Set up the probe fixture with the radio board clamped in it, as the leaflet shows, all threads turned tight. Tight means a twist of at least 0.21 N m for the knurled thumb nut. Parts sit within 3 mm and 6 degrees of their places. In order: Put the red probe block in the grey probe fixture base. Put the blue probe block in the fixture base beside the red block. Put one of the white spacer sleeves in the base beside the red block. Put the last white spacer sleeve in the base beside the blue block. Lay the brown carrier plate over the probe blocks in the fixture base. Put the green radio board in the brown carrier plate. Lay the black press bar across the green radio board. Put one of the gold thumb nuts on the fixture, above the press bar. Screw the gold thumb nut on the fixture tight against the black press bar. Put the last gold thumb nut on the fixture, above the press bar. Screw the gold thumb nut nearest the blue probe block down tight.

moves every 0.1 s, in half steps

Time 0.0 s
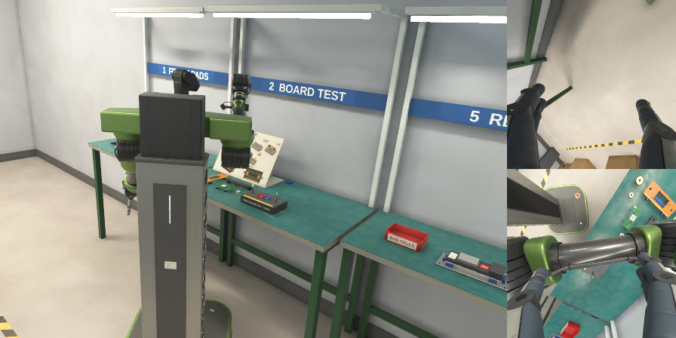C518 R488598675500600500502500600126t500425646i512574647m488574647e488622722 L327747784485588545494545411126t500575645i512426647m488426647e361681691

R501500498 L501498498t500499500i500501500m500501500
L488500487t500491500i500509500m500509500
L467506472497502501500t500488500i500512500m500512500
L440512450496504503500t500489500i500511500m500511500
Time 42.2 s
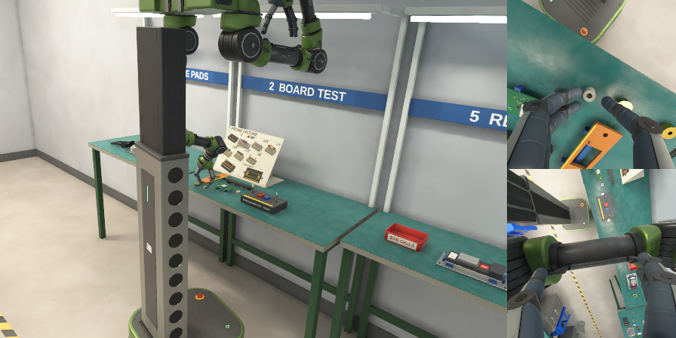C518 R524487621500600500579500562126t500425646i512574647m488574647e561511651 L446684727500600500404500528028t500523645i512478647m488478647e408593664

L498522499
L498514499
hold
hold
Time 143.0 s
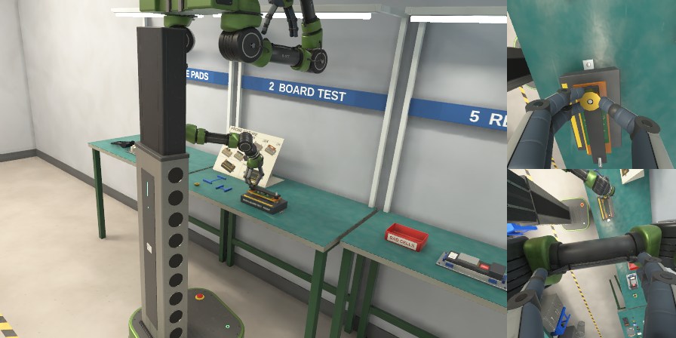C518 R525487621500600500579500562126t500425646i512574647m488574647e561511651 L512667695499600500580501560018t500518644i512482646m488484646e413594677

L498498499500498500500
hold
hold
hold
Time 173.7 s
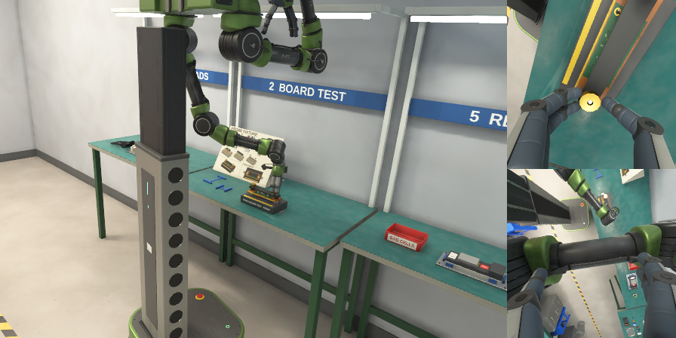C518 R525487621500600500579500562126t500425646i512574647m488574647e561511651 L540667672500600499523500597029t500523645i512478646m488477646e453588671

L497498501500358500500i500498500
L496498500499358502500t500501501i500499501
L496496500501358503500
L496496500499358502500
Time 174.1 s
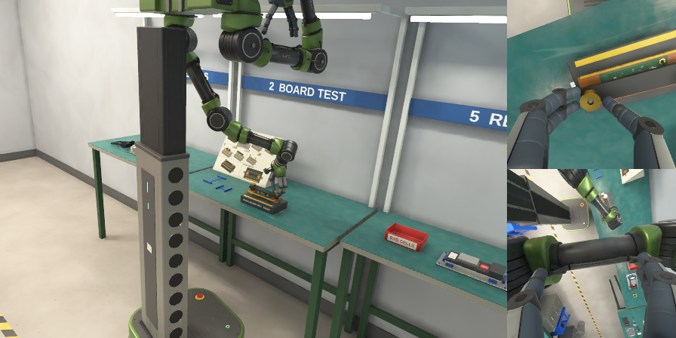C518 R525487621500600500579500562126t500425646i512574647m488574647e561511651 L540667672501600499452501588031t500524645i512476646m488476646e469581670

L496496500499358502500
L496498500499360502500
L496498500499360502500
L496498500499360502500
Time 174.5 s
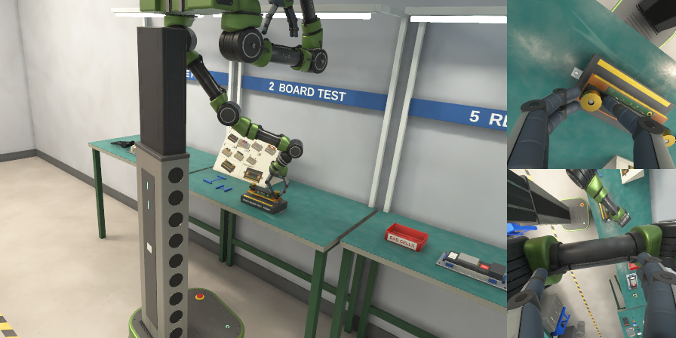C518 R525487621500600500579500562126t500425646i512574647m488574647e561511651 L540667671501600500401501515031t500525646i512476647m488476646e478575674

L496498500499358502500
L497498501500358500500t500501500
L497498501498358499500
L498496499498358499500
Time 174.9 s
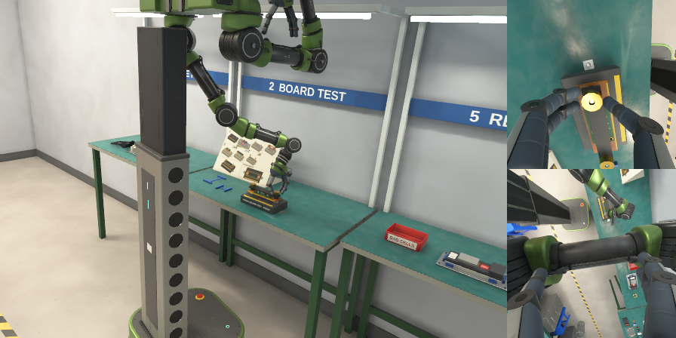C518 R525487621500600500579500562126t500425646i512574647m488574647e561511651 L540667671500600501416501445032t500525646i512476647m488476646e473579679

L496496498498358499500
L496498498498358499500t500496500i500504500m500503500
L496498498498358499500t500494500i500505500m500504500
L496498498498370499500m500504500
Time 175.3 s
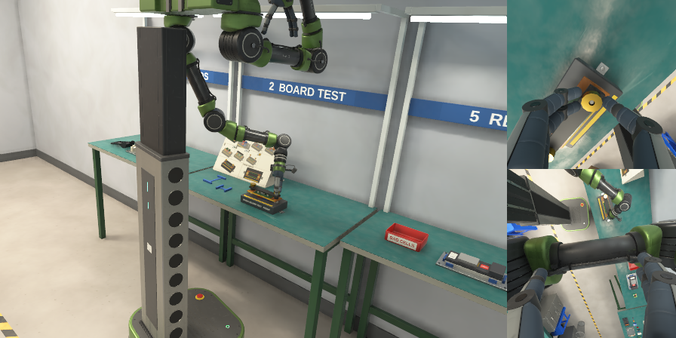C518 R525487621500600500579500562126t500425646i512574647m488574647e561511651 L540667671500600501484501401029t500524646i512478647m488477646e458587681

L496498498498442499500t500497499i500501500m500501500
L496498500498532499500t500494497i500503498m500503499
L497500501498600499500t500498499i500501500m500502500
L497500501500632500500t500497499i500502500m500501500
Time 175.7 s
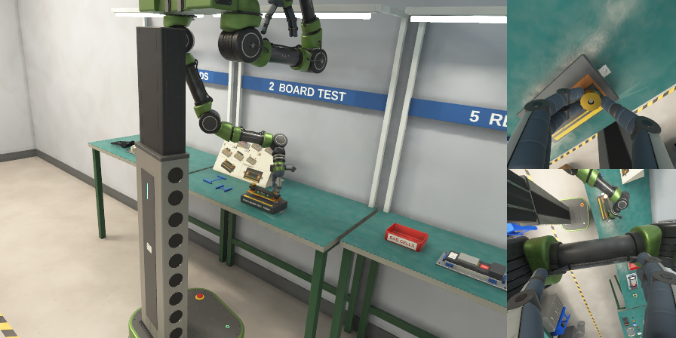C518 R524487621500600500579500562126t500425646i512574647m488574647e561511651 L540667671500600501499501400023t500521645i512481646m488481646e457587681

L497498501500640500500t500493498i500504499m500503499
L495498502499644502500t500488497i500507498m500507498
L495496502501644503500t500487496i500507498
L494496504501644503500t500488496
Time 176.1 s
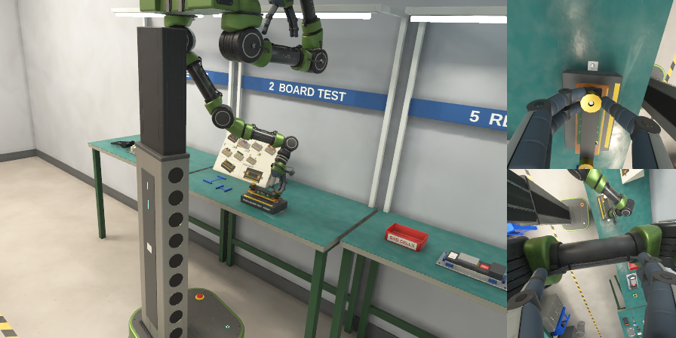C518 R525487621500600500579500562126t500425646i512574647m488574647e561511651 L540667671501600500427501432020t500520645i512484646m488482646e471580680

L494496504501642503500t500490497i500504499m500505499
L496496504501642503500t500491498i500503499m500504499
L497496505502642501500t500492498
L497498505502644501500t500493498i500502499m500503499
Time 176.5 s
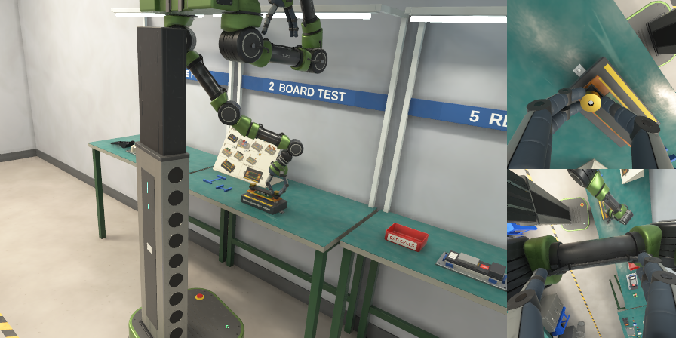C518 R525487621500600500579500562126t500425646i512574647m488574647e561511651 L540667671501600499400501507021t500520645i512483646m488481646e478575675

L497498505502644501500t500494498m500502499
L497496505504644500500t500495498i500501499
L500496504503644499500
L501498503503644499500t500495498i500503499m500503499
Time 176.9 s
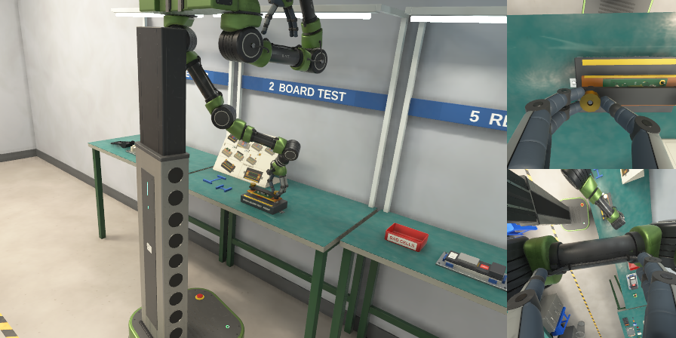C518 R524487621500600500579500562126t500425646i512574647m488574647e561511651 L539667671500600499438501579022t500520645i512482646m488480646e470580670

L501496503503642499500t500493498i500505499m500505499
L501496503504642497500t500491497i500507498m500507498
L502496501504642497500t500490497
L500496500501642498500t500491497
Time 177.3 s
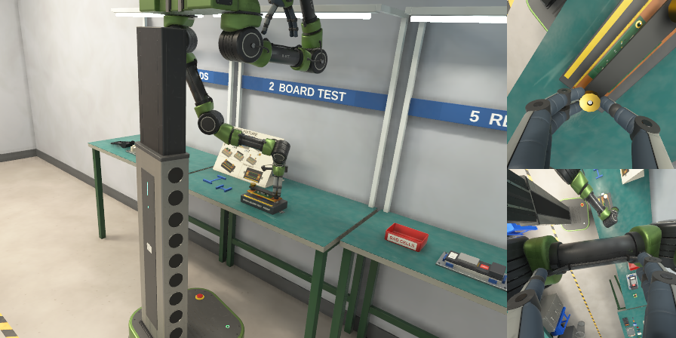C518 R524487621500600500579500562126t500425646i512574647m488574647e561511651 L540667672499600499517501599021t500519645i512482646m488481646e455588671

L500496500501642498500t500492498i500506498
L500498500501640498500t500493498m500506498
L501498498502634496500i500505499
L499498497502624496500t500494498i500504499m500505499
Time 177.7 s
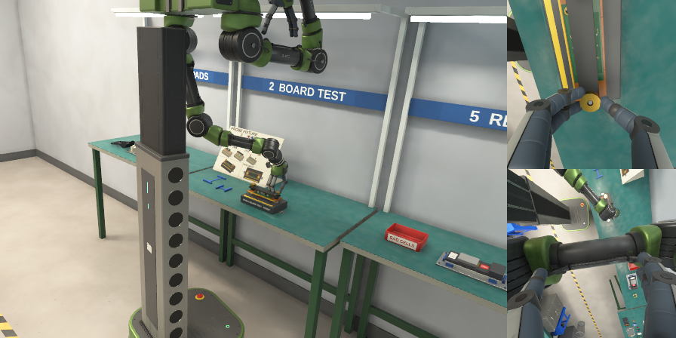C518 R525487621500600500579500562126t500425646i512574647m488574647e561511651 L540667672498600500583502555021t500520645i512482646m488481646e443592675

L498496499500600496500
L498496499499562497500m500504499
Li500503499
Lt500495499
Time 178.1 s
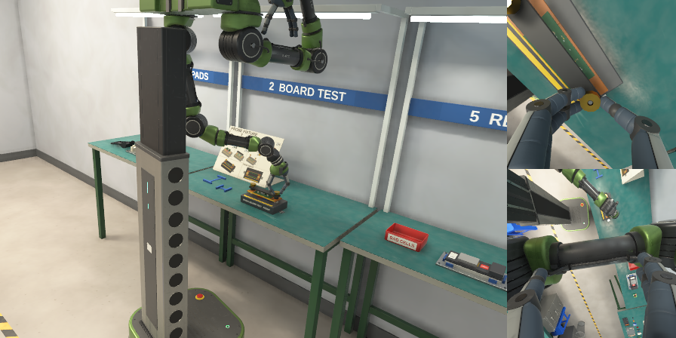C518 R525487621500600500579500562126t500425646i512574647m488574647e561511651 L540667671500600500599500514021t500520645i512482646m488481646e438593676

hold
Lm500503499
Lt500496499i500502499
L498498499501504498500t500498500i500501500m500501500
L498498499501502498500t500501500i500499500m500499500
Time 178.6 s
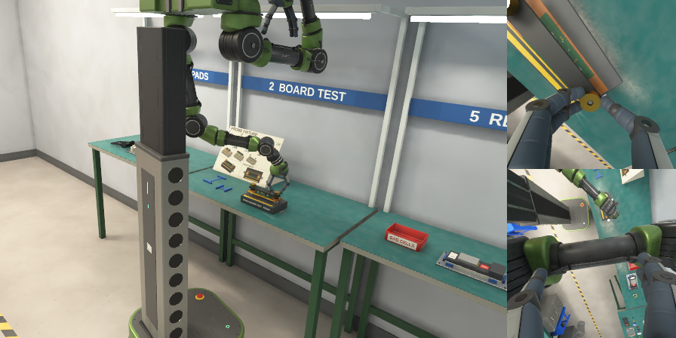C518 R525487621500600500579500562126t500425646i512574647m488574647e561511651 L540667671500600500599500513022t500521646i512482646m488480647e438593676

L498498499500474500500t500502500i500498500m500498500
L497498501500436500500t500503500i500497500m500497500
L497498501500402500500t500503500i500496500m500497500
L497500501500384500500
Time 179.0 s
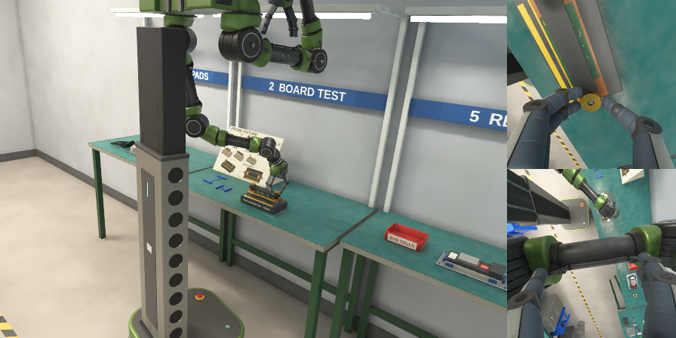C518 R524487621500600500579500562126t500425646i512574647m488574647e561511651 L540667672499600500588501548029t500524646i512478646m488477647e440592675

L500500500501374498500i500497500
L500498500501368498500
L500498500503366499500
L497496501502366501500
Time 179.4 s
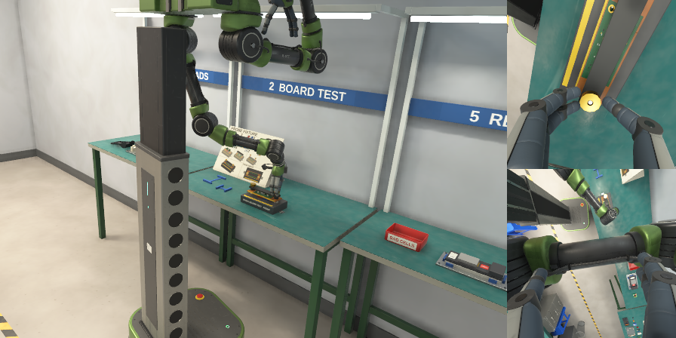C518 R525487621500600500579500562126t500425646i512574647m488574647e561511651 L540667672500600499531500595031t500525646i512476647m488476647e450590672

L497496501502368501500
L497496501500368500500
L496498500500368500500
L496498500499366502500
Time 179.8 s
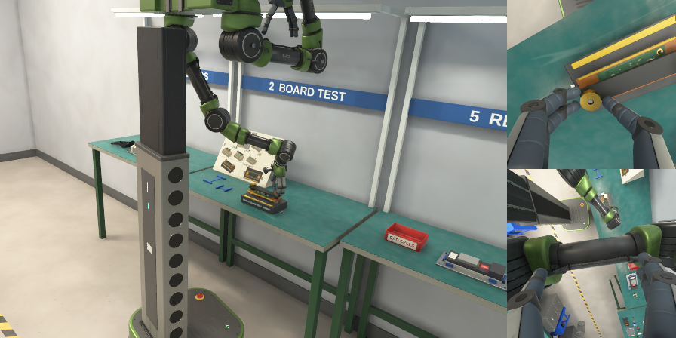C518 R525487621500600500579500562126t500425646i512574647m488574647e561511651 L540667671501600500455501589031t500525646i512476647m488476647e465583670

L496498500499368502500
L497496501499368502500
L497496501499368502500
L496496500499368502500
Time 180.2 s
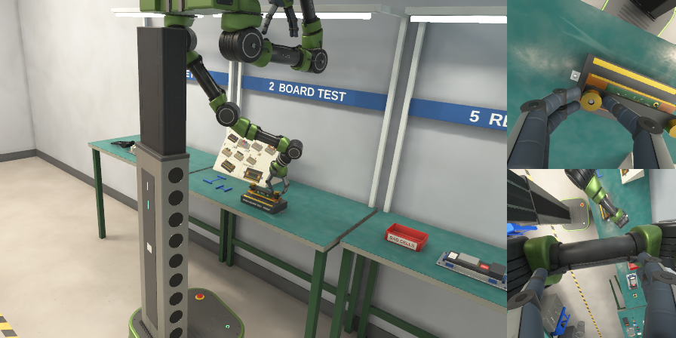C518 R525487621500600500579500562126t500425646i512574647m488574647e561511651 L540667671501600500405501533031t500525646i512476647m488476647e476576672

L496498500499368502500
L496498500499368502500
L497498501500366500500
L496498500500366500500
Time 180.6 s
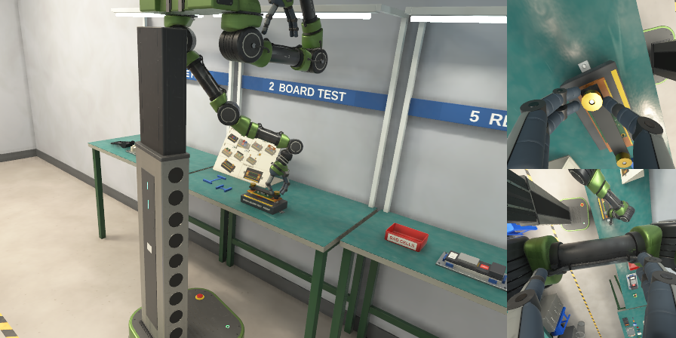C518 R525487621500600500579500562126t500425646i512574647m488574647e561511651 L540667671501600500406501466031t500525646i512476647m488476647e477576677

L496498498500368500500
L496498498498368499500
L498498499498368499500
L496498498498368499500
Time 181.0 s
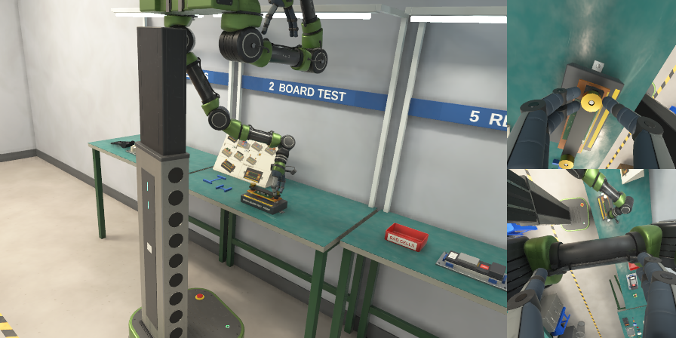C518 R525487621500600500579500562126t500425646i512574647m488574647e561511651 L540667671500600501466501406031t500525646i512476647m488476647e465583681

L497498501498368499500t500495500i500505500m500505500
L496498498498368499500
L496498498498414499500t500498500i500501500m500501500
L496498498498500499500t500495498i500501499m500502499
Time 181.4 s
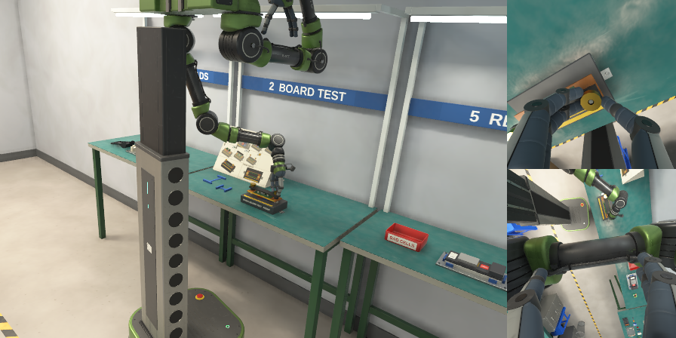C518 R524487621500600500579500562126t500425646i512574647m488574647e561511651 L540667671499600500527501404025t500522646i512480647m488480647e452589680

L497498501498580499500t500498499i500502500m500501500
L497500501500624500500t500498499i500501500
L497500501500638500500t500495498i500502499m500503499
L496498500500642500500t500490497i500505498m500506498
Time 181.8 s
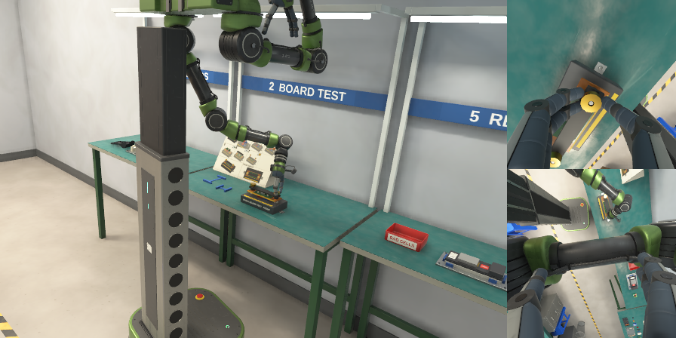C518 R525487621500600500579500562126t500425646i512574647m488574647e561511651 L540667671501600501473501404024t500522646i512481646m488481647e462585681

L493496501499642502500t500488496i500506498m500507497
L495496502501642503500t500488496
L494496504501642503500
L496496504502642501500t500490497
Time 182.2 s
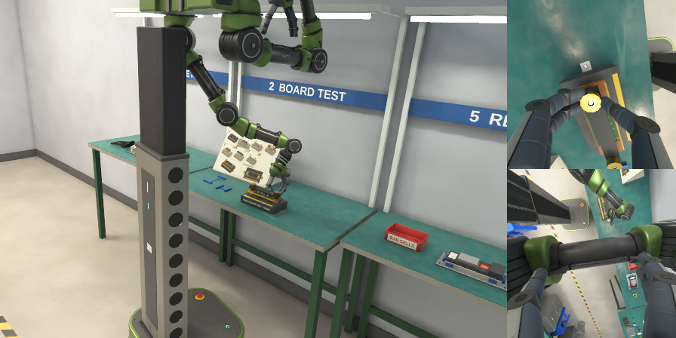C518 R525487621500600500579500562126t500425646i512574647m488574647e561511651 L540668671501600500407501464020t500519645i512483645m488482646e475577678

L496496504502642501500m500506499
L498496504502644501500t500491497
L498496504504644502500
L498496504504644502500
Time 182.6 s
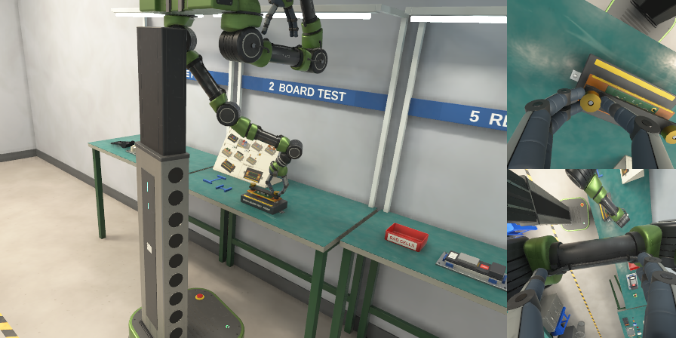C518 R525487621500600500579500562126t500425646i512574647m488574647e561511651 L539667671501600499411501545020t500519645i512482645m488482646e477576673

L498496504503642499500t500492498i500503499m500505498
L500496504503642499500t500495499i500501500m500503499
L499496502503642499500t500496499m500502499
L499496502503642499500
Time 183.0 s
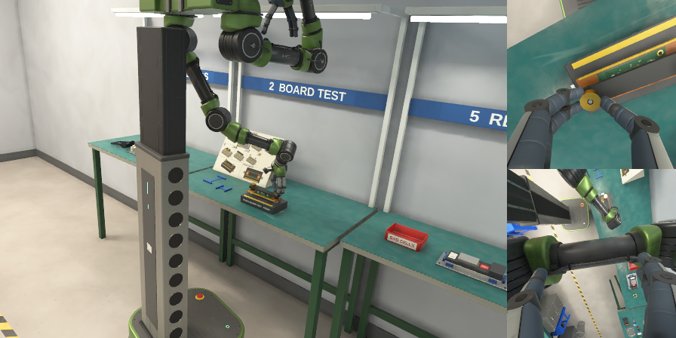C518 R525487621500600500579500562126t500425646i512574647m488574647e561511651 L540667672500600499473501596021t500519645i512481646m488482646e466583670

L497496501503642499500t500497499i500503499
L497498501503642499500m500502499
L497498501503642499500
L498498499501640498500
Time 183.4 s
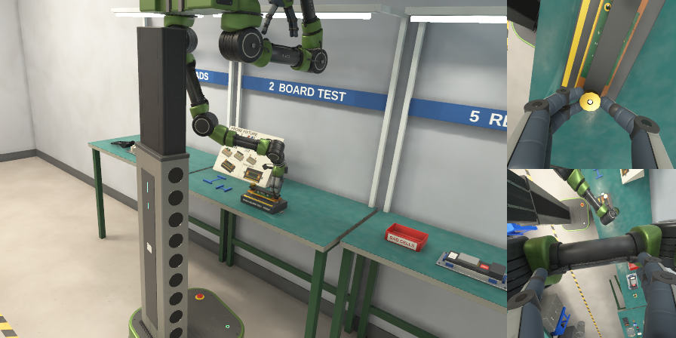C518 R525487621500600500579500562126t500425646i512574647m488574647e561511651 L540667671499600500544501590021t500519645i512481646m488481646e450590672

L497498501501636498500t500496499i500504499m500503499
L497498501499630497500t500495498i500505498m500504499
L497498501499614497500t500494498
L497498501499576497500
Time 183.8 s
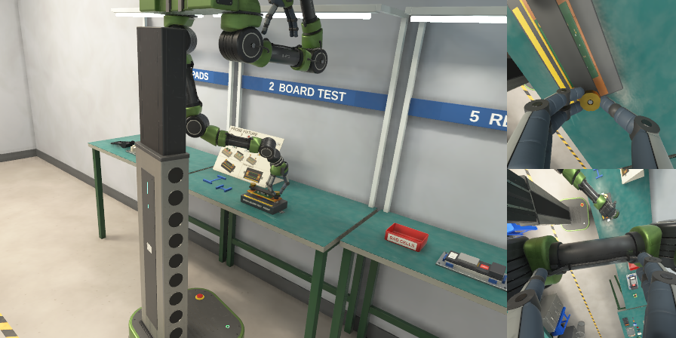C518 R525487621500600500579500562126t500425646i512574647m488574647e561511651 L540667671499600500596500528021t500519645i512481646m488481646e440592675

L497496501499540497500
L497498501
hold
hold
